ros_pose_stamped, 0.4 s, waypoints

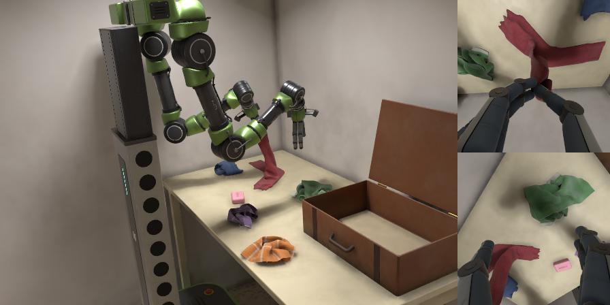R 551 -132 242, 7 0 -100, -67 -74 -5, 126, tips 0 -75 146, 12 74 147, -12 74 147. L 491 105 235, 35 -12 -93, 25 97 -3, 0, tips 0 8 146, 12 -4 147, -12 -4 147. Base. Camera -457 -1692 815, 38 87 -31, 90 -42 -9
right_pose: {position: {x: 0.5507, y: -0.1316, z: 0.2417}, orientation: {x: -0.931, y: 0.362, z: -0.031, w: 0.014}}
right_gripper: {position: 0.1261}
right_thumb: {thumb_x: 0.0000, thumb_y: -0.0747, thumb_z: 0.1456}
right_index: {index_x: 0.0115, index_y: 0.0736, index_z: 0.1465}
right_middle: {middle_x: -0.0115, middle_y: 0.0740, middle_z: 0.1470}
left_pose: {position: {x: 0.4914, y: 0.1051, z: 0.2354}, orientation: {x: 0.121, y: 0.974, z: -0.038, w: 0.186}}
left_gripper: {position: 0.0000}
left_thumb: {thumb_x: 0.0000, thumb_y: 0.0080, thumb_z: 0.1458}
left_index: {index_x: 0.0115, index_y: -0.0036, index_z: 0.1469}
left_middle: {middle_x: -0.0115, middle_y: -0.0045, middle_z: 0.1472}
base: {forward: 0.0000, left: 0.0000, turn_left: 0.000}

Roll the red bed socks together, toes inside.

right_pose: {position: {x: 0.5505, y: -0.1316, z: 0.2415}, orientation: {x: -0.931, y: 0.362, z: -0.031, w: 0.014}}
right_thumb: {thumb_x: 0.0000, thumb_y: -0.0749, thumb_z: 0.1453}
right_index: {index_x: 0.0115, index_y: 0.0729, index_z: 0.1472}
right_middle: {middle_x: -0.0115, middle_y: 0.0744, middle_z: 0.1468}
left_pose: {position: {x: 0.5091, y: 0.1270, z: 0.2100}, orientation: {x: 0.122, y: 0.974, z: -0.039, w: 0.187}}
left_thumb: {thumb_x: 0.0000, thumb_y: -0.0094, thumb_z: 0.1373}
left_index: {index_x: 0.0115, index_y: 0.0095, index_z: 0.1403}
left_middle: {middle_x: -0.0115, middle_y: 0.0091, middle_z: 0.1407}
base: {forward: -0.0006, left: -0.0001, turn_left: 0.000}
